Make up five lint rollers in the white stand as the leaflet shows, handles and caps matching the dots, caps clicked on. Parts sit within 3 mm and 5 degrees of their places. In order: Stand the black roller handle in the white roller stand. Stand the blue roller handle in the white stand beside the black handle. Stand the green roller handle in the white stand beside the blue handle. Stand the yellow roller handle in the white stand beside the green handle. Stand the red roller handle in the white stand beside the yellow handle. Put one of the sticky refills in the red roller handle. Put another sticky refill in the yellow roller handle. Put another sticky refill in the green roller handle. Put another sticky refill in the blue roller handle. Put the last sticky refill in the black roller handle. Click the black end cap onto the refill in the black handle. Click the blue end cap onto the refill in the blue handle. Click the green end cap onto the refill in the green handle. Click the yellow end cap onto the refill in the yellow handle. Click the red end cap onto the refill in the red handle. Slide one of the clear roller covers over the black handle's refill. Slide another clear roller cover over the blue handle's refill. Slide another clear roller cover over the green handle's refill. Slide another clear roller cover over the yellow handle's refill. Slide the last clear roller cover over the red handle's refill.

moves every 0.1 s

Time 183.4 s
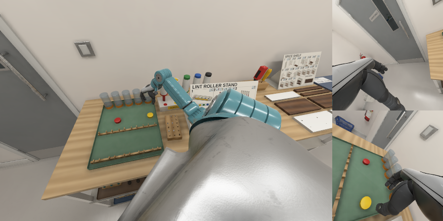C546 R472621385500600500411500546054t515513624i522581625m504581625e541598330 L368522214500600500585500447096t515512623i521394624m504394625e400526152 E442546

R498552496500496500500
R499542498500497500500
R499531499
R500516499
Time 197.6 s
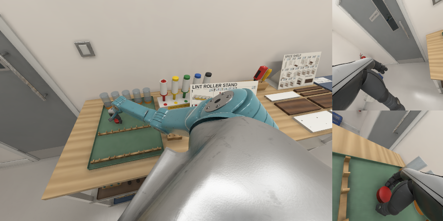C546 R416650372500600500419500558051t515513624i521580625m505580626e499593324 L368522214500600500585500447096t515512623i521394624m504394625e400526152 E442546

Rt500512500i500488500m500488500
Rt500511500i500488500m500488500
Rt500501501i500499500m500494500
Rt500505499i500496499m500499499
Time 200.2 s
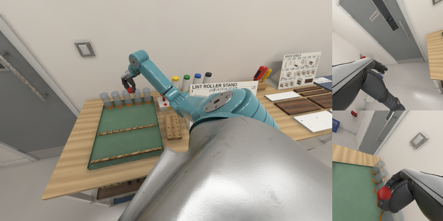C546 R450597390500600500419500558034t515522624i521571625m504570625e521584341 L368522214500600500585500447096t515512623i521394624m504394625e400526152 E442546

R548489525
R548490526
R548490526
R548489525e523490506
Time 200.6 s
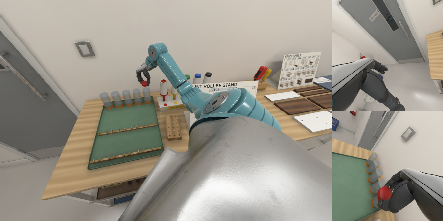C546 R471592401500600500419500558034t515522624i521571625m504570625e534581345 L368522214500600500585500447096t515512623i521394624m504394625e400526152 E442546

R548489525e521489505
R547491525
R545494524
R536500519
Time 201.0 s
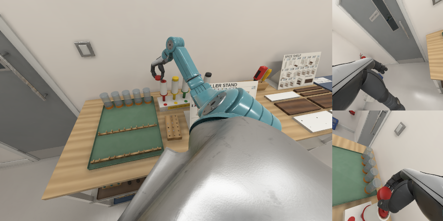C546 R491589412500600500419500558034t515522624i521571625m504570625e542576347 L368523214500600500585500447096t515512623i521394624m504394625e400526152 E442546

R524504513500500500500
R512504506
hold
hold
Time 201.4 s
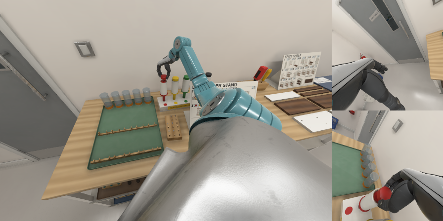C546 R497590415500600500419500558034t515522624i521571625m504570625e545575347 L368523214500600500585500447096t515512623i521394624m504394625e400526152 E442546

Rt502533489m501488497
hold
R499502500
R498505500499500499500
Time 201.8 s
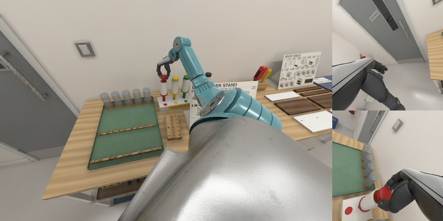C546 R497591415500600500419500558034t515522624i521571625m504571626e545575347 L368522214500600500585500447096t515512623i521394624m504394625e400526152 E442546

R498506500
R498505500499500500500
R498506500
R499506500
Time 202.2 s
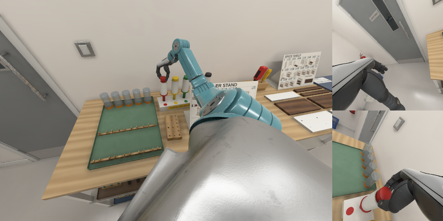C546 R496593415500600498419501558034t515522624i521571625m504571626e544576347 L368522214500600500585500447096t515512623i521394624m504394625e400526152 E442546

R500506500
R501505500
R500506500
R500506500
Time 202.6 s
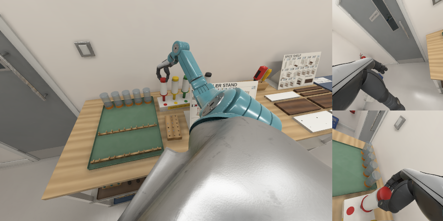C546 R496595415500600499419501558034t514522624i521571625m504571626e545577346 L368522214500600500585500447096t515512623i521394624m504394625e400526152 E442546

R500506500
R500508499
R500510500
R500513500
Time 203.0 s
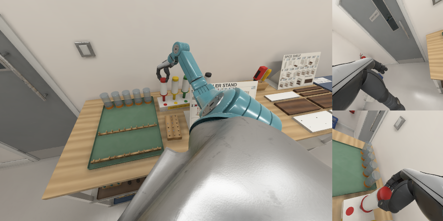C546 R496596416500600500419500558034t514522624i521571625m504570625e545577346 L368523214500600500585500447096t515512623i521394624m504394625e400526152 E442546

R500515500
R500517500
R500518500
hold
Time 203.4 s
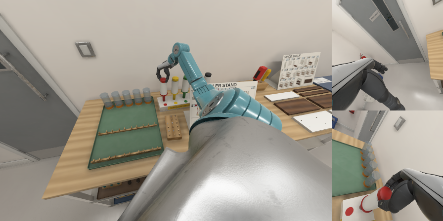C546 R496596416499600500419499558033t514522624i521570625m504570625e545578347 L368523214500600500585500447096t515512623i521394624m504394625e400526153 E442546

R500502503500500500500
hold
hold
hold
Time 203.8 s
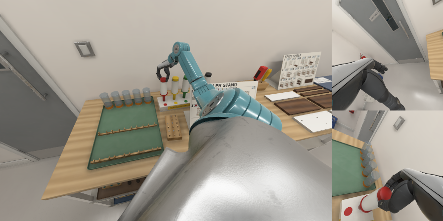C546 R496596416500600501419499558034t514522624i521570625m504570626e545578346 L368522214500600500585500447096t515512623i521394624m504394625e400526152 E442546

hold
hold
hold
R500503498
